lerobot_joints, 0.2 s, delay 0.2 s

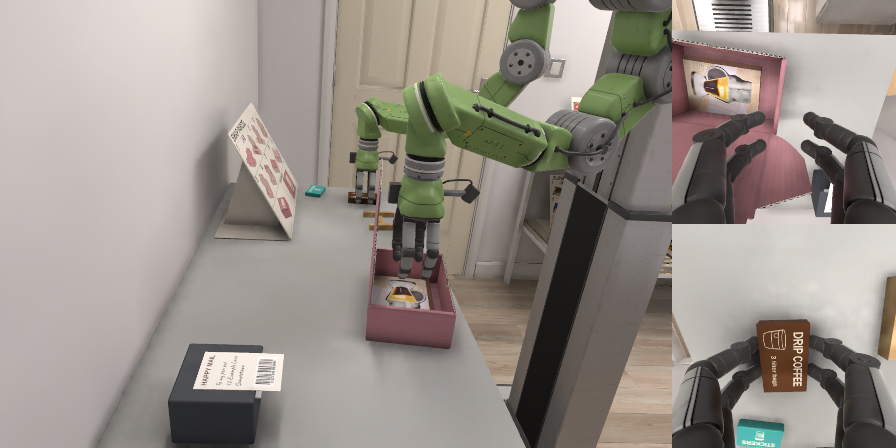R joints 33 -4 24 70 145 109 25, 404 -404 18, 0 0 -100, 5 100 0, 50, tips 19 -33 146, 18 33 146, -18 33 146, -18 -33 146. L joints 20 -31 65 74 126 139 16, 398 316 170, 0 0 -100, 0 100 0, 41, tips 19 29 147, 18 -29 147, -18 -29 146, -18 29 147. Torso joints 836. Base. Camera 565 1025 543, -5 -92 -40, -100 3 6
{"right_j1.pos": 32.6, "right_j2.pos": -4.2, "right_j3.pos": 23.8, "right_j4.pos": 70.1, "right_j5.pos": 145.1, "right_j6.pos": 109.0, "right_j7.pos": 25.2, "right_grip.pos": 40, "right_thumb_x.pos": 18.6, "right_thumb_y.pos": -32.7, "right_thumb_z.pos": 146.3, "right_index_x.pos": 18.4, "right_index_y.pos": 33.1, "right_index_z.pos": 146.4, "right_middle_x.pos": -18.4, "right_middle_y.pos": 33.2, "right_middle_z.pos": 146.2, "right_ring_x.pos": -18.4, "right_ring_y.pos": -32.7, "right_ring_z.pos": 146.1, "left_j1.pos": 20.4, "left_j2.pos": -31.1, "left_j3.pos": 65.3, "left_j4.pos": 74.4, "left_j5.pos": 126.5, "left_j6.pos": 139.4, "left_j7.pos": 15.8, "left_grip.pos": 33, "left_thumb_x.pos": 18.8, "left_thumb_y.pos": 28.7, "left_thumb_z.pos": 146.8, "left_index_x.pos": 18.4, "left_index_y.pos": -28.5, "left_index_z.pos": 146.6, "left_middle_x.pos": -18.4, "left_middle_y.pos": -28.7, "left_middle_z.pos": 146.4, "left_ring_x.pos": -18.4, "left_ring_y.pos": 28.9, "left_ring_z.pos": 147.0, "t1.pos": 835.5, "forward.pos": 0.0, "left.pos": 0.0, "turn_left.pos": 0.0}

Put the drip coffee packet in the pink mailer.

{"right_j1.pos": 32.6, "right_j2.pos": -4.8, "right_j3.pos": 24.6, "right_j4.pos": 70.8, "right_j5.pos": 144.5, "right_j6.pos": 110.3, "right_j7.pos": 24.5, "right_grip.pos": 26, "right_thumb_x.pos": 18.6, "right_thumb_y.pos": -4.7, "right_thumb_z.pos": 137.3, "right_index_x.pos": 18.4, "right_index_y.pos": -6.6, "right_index_z.pos": 130.8, "right_middle_x.pos": -18.4, "right_middle_y.pos": -5.8, "right_middle_z.pos": 130.9, "right_ring_x.pos": -18.4, "right_ring_y.pos": 6.3, "right_ring_z.pos": 131.1, "left_j1.pos": 20.4, "left_j2.pos": -31.1, "left_j3.pos": 65.3, "left_j4.pos": 74.4, "left_j5.pos": 126.5, "left_j6.pos": 139.4, "left_j7.pos": 15.8, "left_grip.pos": 33, "left_thumb_x.pos": 18.3, "left_thumb_y.pos": 28.2, "left_thumb_z.pos": 146.3, "left_index_x.pos": 18.4, "left_index_y.pos": -28.5, "left_index_z.pos": 146.8, "left_middle_x.pos": -18.4, "left_middle_y.pos": -28.4, "left_middle_z.pos": 146.2, "left_ring_x.pos": -18.4, "left_ring_y.pos": 28.5, "left_ring_z.pos": 146.5, "t1.pos": 835.6, "forward.pos": 0.0, "left.pos": 0.0, "turn_left.pos": 0.0}
